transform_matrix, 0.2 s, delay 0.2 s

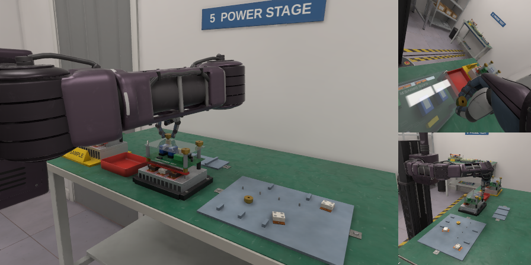R 519 38 126, 0 1 -100, -38 93 0, 15, tips 11 25 104, 20 53 105, 5 53 105, -8 36 47, -18 35 43. Base. Camera -59 -476 324, 80 55 -24, 57 -82 2
matrix: -0.926 -0.378 0.004 0.519 -0.378 0.926 0.005 0.038 -0.005 0.003 -1.000 0.126; gripper: 0.015; thumb: 0.011 0.025 0.104; index: 0.020 0.053 0.105; middle: 0.005 0.053 0.105; ring: -0.008 0.036 0.047; little: -0.018 0.035 0.043
base: 0.000 0.000 0.000

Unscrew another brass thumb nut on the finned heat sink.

matrix: -0.972 0.235 0.000 0.520 0.235 0.972 -0.002 0.037 -0.001 -0.002 -1.000 0.126; gripper: 0.024; thumb: 0.012 0.021 0.104; index: 0.019 0.058 0.105; middle: 0.005 0.056 0.105; ring: -0.008 0.035 0.047
